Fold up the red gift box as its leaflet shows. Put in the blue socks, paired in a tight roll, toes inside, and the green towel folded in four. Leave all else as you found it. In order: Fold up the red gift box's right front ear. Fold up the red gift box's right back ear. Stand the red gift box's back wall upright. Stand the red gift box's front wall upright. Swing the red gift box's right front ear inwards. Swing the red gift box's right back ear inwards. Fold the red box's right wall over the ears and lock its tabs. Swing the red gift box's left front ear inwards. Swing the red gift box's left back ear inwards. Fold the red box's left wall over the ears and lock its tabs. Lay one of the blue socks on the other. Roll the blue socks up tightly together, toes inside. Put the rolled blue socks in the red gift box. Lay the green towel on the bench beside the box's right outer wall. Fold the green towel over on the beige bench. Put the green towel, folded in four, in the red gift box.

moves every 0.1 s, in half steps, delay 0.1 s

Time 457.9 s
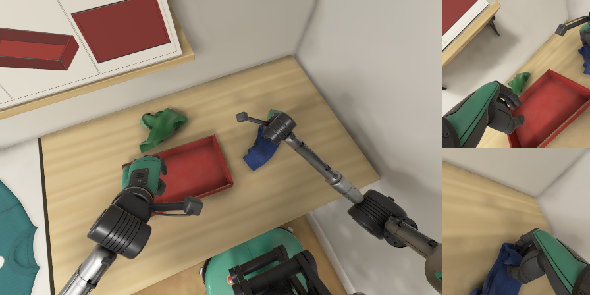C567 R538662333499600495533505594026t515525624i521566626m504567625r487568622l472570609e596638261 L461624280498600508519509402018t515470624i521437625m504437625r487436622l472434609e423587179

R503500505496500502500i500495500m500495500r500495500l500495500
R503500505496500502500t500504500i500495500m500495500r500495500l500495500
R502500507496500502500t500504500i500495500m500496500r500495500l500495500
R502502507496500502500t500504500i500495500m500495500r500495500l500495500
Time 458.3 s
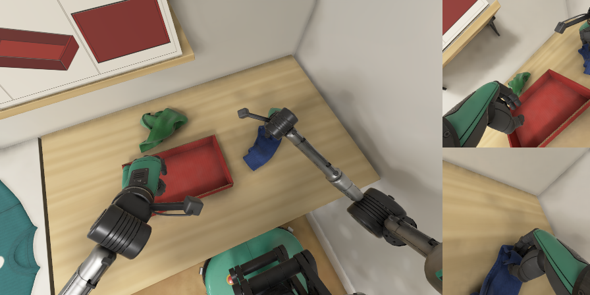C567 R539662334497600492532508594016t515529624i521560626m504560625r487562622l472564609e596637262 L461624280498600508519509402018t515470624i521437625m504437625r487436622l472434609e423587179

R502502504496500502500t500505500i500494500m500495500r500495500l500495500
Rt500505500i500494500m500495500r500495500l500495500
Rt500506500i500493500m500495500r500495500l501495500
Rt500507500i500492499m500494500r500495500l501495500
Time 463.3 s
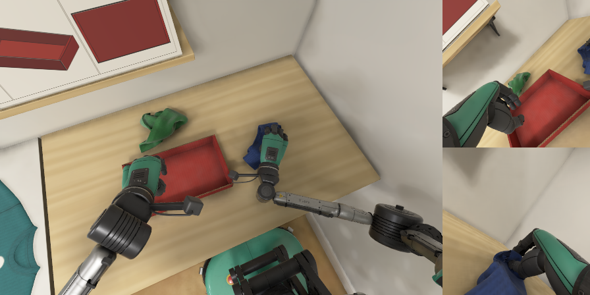C567 R538659331517559579512419558005t516534625i521555627m504554627r487548622l472549609e608641254 L461624280498600508519508402018t515470624i521437625m504437625r487436622l472434609e423587179

Rt501517495i499488496m500495497r500500499l500502500
R500496500t500508497i500497498m500502498r500507500l499505500
Rt499497499i500509500m500509499r500512500l499514501
R500494497t499494500i499511500m500510499r500514500l500517501
R501496496t499492500i499512499m500509499r501511499l501512500
R499496492i499505498m500504500l501506499
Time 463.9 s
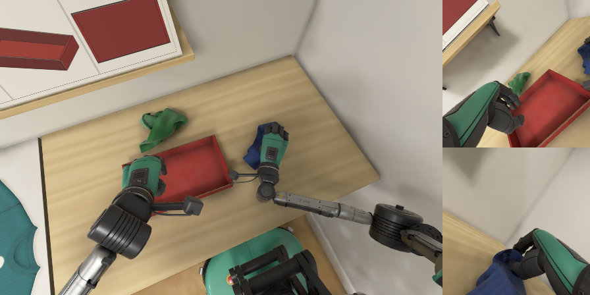C567 R538658331517559579512419557015t515532624i521562627m504562626r487560622l471562610e608641254 L461624280498600508519508402018t515470624i521437625m504437625r487436622l472434609e423587179

R498496487496498502500t500498500i500500499m500501500
R496494480490498502500
R497492479487496502500t500501500m500499500l500501500e511498499
R497490479486496504500
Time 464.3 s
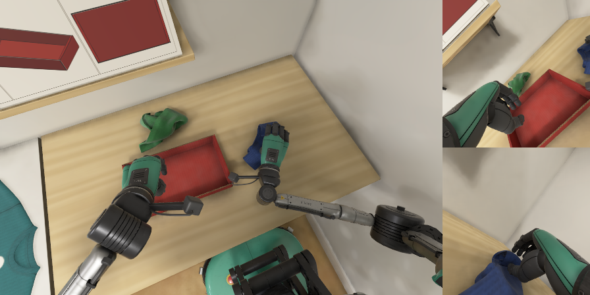C567 R537657328516561578512421560024t515527625i521566626m504566625r488566621l472567609e609641253 L461624280498600508519508402018t515470624i521437625m504437625r487436622l472434609e423587179

R499488480483494504500
R499486480483496504500
R498490487490496502500
hold
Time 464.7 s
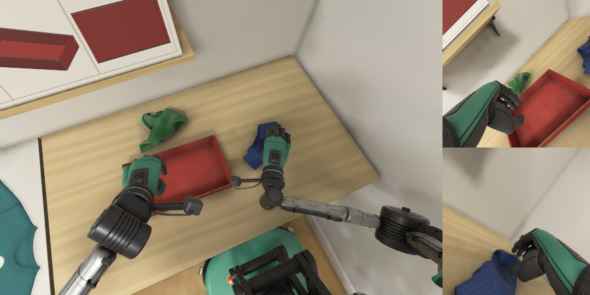C567 R537656324512570571512428569022t515528624i521566626m504565625r488566621l472568609e612640252 L461624280498600508519508402018t515470624i521437625m504437625r487436622l472434609e423587179

hold
hold
hold
R502492501494500500500t500497500i500503500m500503500r500503500l500503500
R502486501486500501500t500492500i500508500m500509500r500509500l500509500
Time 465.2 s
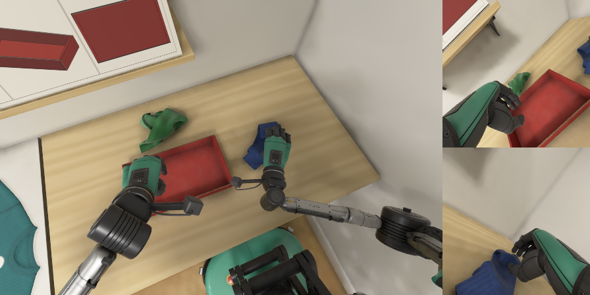C567 R537655323511571570511429570022t515528624i521566626m504565625r488566621l472568609e612640252 L461624280498600508519508402018t515470624i521437625m504437625r487436622l472434609e423587179

R502478504479498503500t500486500i500513500m500514500r500512501l500514500
R502476504472498505500t500483500i500516500m500516500r500516500l500516500
R503474505469498505500t500486500i500514500m500514500r500514500l500513499
R502478504469498505500
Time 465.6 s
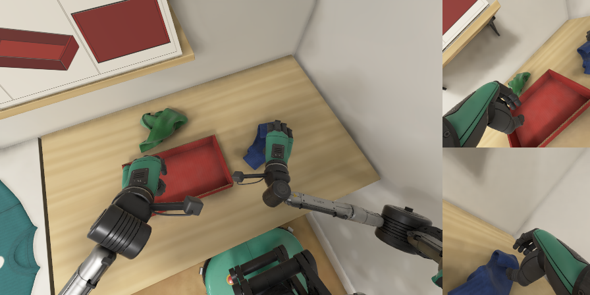C567 R537652324509580560512439579049t515515625i521579626m504579625r488579622l472583610e612640253 L461624280498600508519508402018t515470624i521437625m504437625r487436622l472434609e423587179

R500482506472498505500
R502486507472498505500l500501500e491494516
R503490508470496503500
R505494512470496503500l501499501
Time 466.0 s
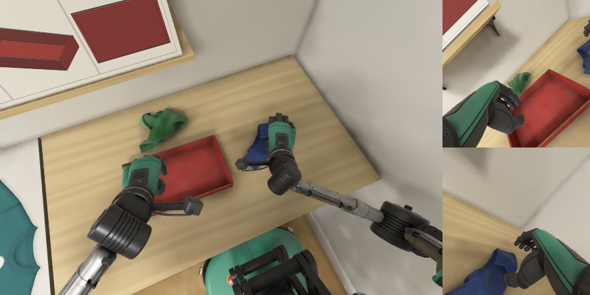C567 R537649324505590542512457590065t515507625i521587626m504587625r488588621l472590609e610639255 L461624280498600508519509402018t515470624i521437625m504437625r487436622l472434609e423587179

R504494517470496503500l501500500
R504496520470496503500
R504496522470496503500
R504496522470496503500l499500500
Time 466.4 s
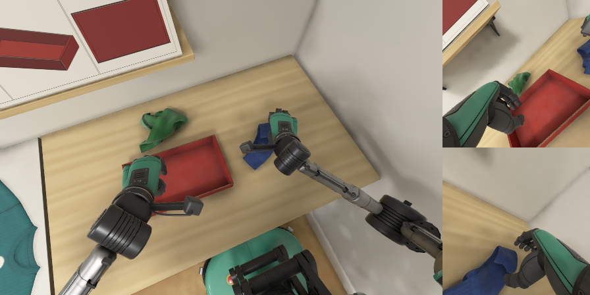C567 R538648326503597523509477597066t515507625i521587626m504588625r488588621l473590609e607638259 L461624280498600508519509402018t515470624i521437625m504437625r487436622l472434609e423587179

R504496520476498503500
R504498514485498502500
R502498507493498502500
hold
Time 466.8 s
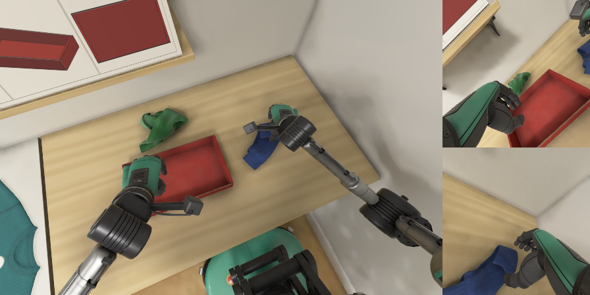C567 R538647330500600506507494600066t515507625i521587626m504588625r488588621l472590609e604637262 L461624280498600508519508402018t515470624i521437625m504437625r487436622l472434609e423587179

hold
hold
R500504506497496500500t500504500i500497500m500495500r500495500l500495500
R504508511493492499500
R507512517490488499500t500504500i500497500
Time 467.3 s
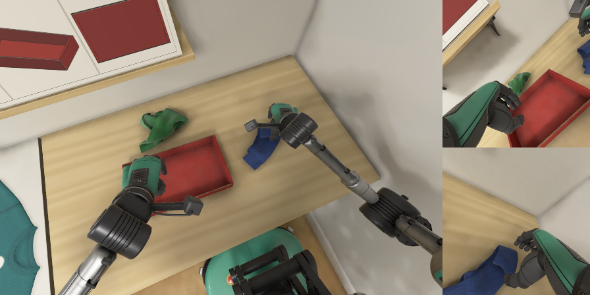C567 R538648330500600505506495600064t515507625i521587626m504587625r488587621l472588609e604636263 L461624280498600508519508402018t515470624i521437625m504437625r487436622l472434609e423587179

R507516519489484501500t500501500i500501500m500499500
R505520518487482502500t501506500i500498500m500498500
R505520515486482501500t501500500i500501500m500499500
R505520510490484499500t500505500i500497500m500498500
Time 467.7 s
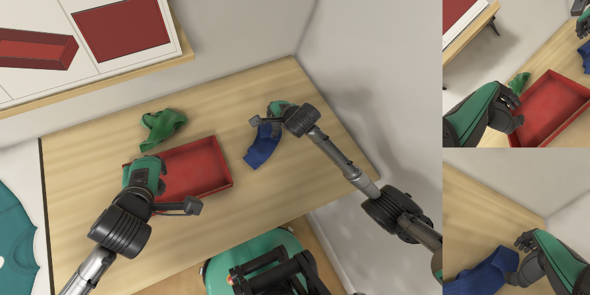C567 R539651334500600497495503600057t515511625i521585626m504583625r488583621l472584609e605635264 L461624280498600508519509402018t515470624i521437625m504437625r487436622l472434609e423587179

R503522505493488499500t500498500m500501500
R500526503493492499500m500501500
R499526502494494500500
R500526500497496500500
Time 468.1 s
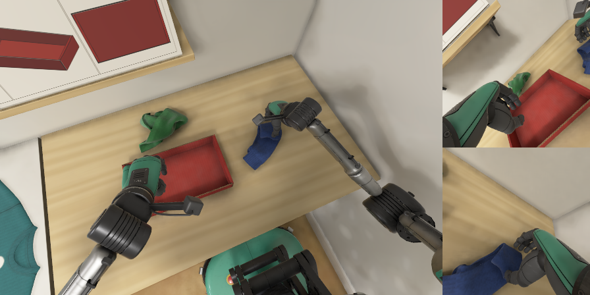C567 R540655335502599490486510599054t515513625i521582626m504582625r488583621l472584609e605634265 L461624280498600508519509402018t515470624i521437625m504437625r487436622l472434609e423587179

R500524500
R501520498
R500514500
hold
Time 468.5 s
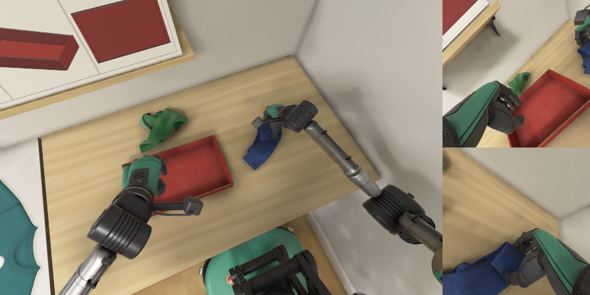C567 R540660335502599489485511598056t515511625i521582626m504583625r488583621l472584609e606635264 L461624280498600508519508402018t515470624i521437625m504437625r487436622l472434609e423587179

R500502500
hold
hold
R500498503t500502500i500498500m500497500r500497500l500496500
R500500506497500500500t500508500i500492500m500491500r500492500l500490500
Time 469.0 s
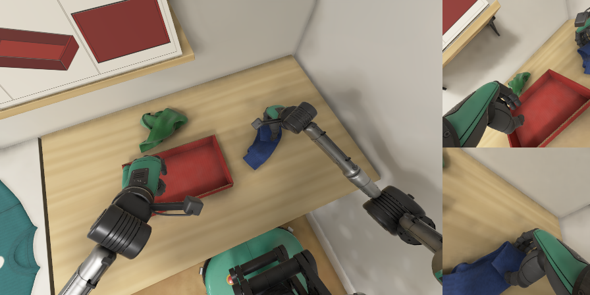C567 R540661335502599489485511598056t515511625i521582626m504582625r488583621l472584609e606635263 L461624280498600508519508402018t515470624i521437625m504437625r487436622l472434609e423587179

R499500507t500512500i500488500m500488500r500488500l500487500
R499500507497500500500t500511500i500489500m500489500r500489500l500494500
R499500507498500499500t500504500m500494500r500495500l501496500
R499500507498500499500t500504500r500497500
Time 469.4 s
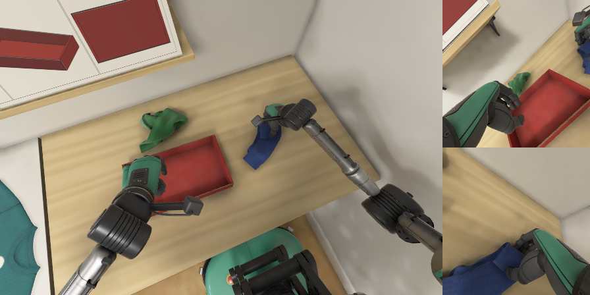C567 R540661337502599487485513598033t515522625i521570626m504570626r488570621l472573609e605635264 L461624280498600508519508402018t515470624i521437625m504437625r487436622l472434609e423587179

R499500507497500500500t500503499i500496499m500498499r500495500l500494500
R499498507497500500500t501510498i500493498m500497499r500492500l500492500
R499498507t501513497i500491498m500495499r500493500l500493500
R499500507498500499500t501509498i500495499m500497500
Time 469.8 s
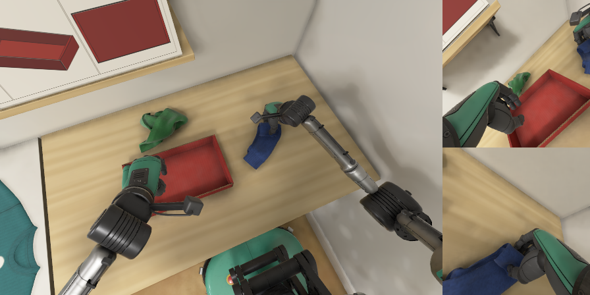C567 R540661338502599485485515598023t515527624i521564625m504567625r488564622l472566609e604634266 L461624280498600508519508402018t515470624i521437625m504437625r487436622l472434609e423587179

Rt500503499r500497500l500497500
Rt500500501i500499500m500499500r500497500
Rt500499500l500498500
Rt500499500
